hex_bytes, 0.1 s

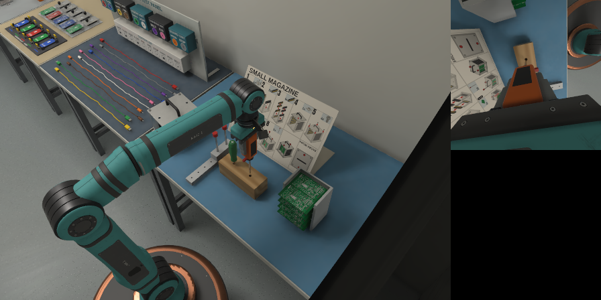R 1 910 786, 0 100 0, -71 0 -70, 42. Base. Camera 1142, -6 76 65, 100 8 0

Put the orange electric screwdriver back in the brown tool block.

800802820800800800B57800800800
